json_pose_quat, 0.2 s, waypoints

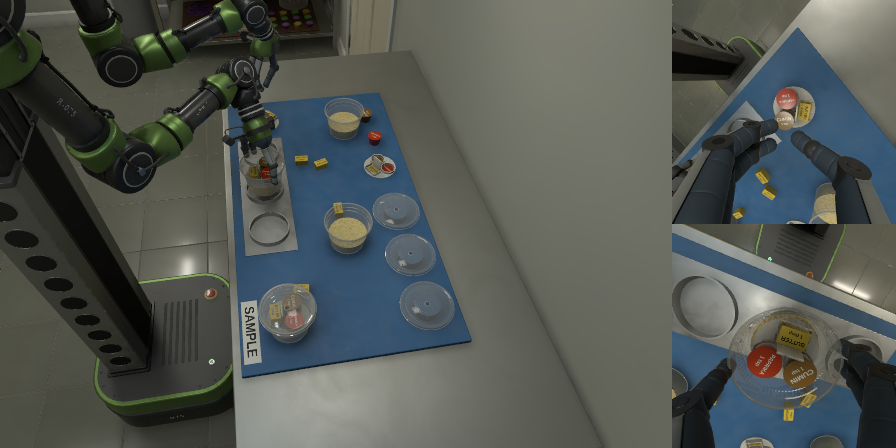R 407 58 113, 0 -1 -100, -43 90 -1, 107, tips 0 -62 146, 12 62 147, -12 63 147. L 435 354 148, -18 -17 -97, 72 65 -25, 14, tips 0 16 145, 12 -15 147, -12 -15 147. Base. Camera 425 -848 985, 12 61 -78, 98 -17 2
{"right": {"position": [0.407, 0.058, 0.113], "rotation": [0.000, -0.223, 0.975, -0.003], "gripper": 0.107, "thumb": [0.000, -0.062, 0.146], "index": [0.012, 0.062, 0.147], "middle": [-0.012, 0.063, 0.147]}, "left": {"position": [0.435, 0.354, 0.148], "rotation": [0.048, -0.401, -0.908, 0.114], "gripper": 0.014, "thumb": [0.000, 0.016, 0.145], "index": [0.012, -0.015, 0.147], "middle": [-0.012, -0.015, 0.147]}, "base": [0.000, 0.000, 0.000]}

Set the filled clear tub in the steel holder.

{"right": {"position": [0.404, 0.058, 0.108], "rotation": [0.004, -0.223, 0.975, 0.004], "gripper": 0.092, "thumb": [0.000, -0.052, 0.147], "index": [0.012, 0.055, 0.148], "middle": [-0.012, 0.054, 0.149]}}
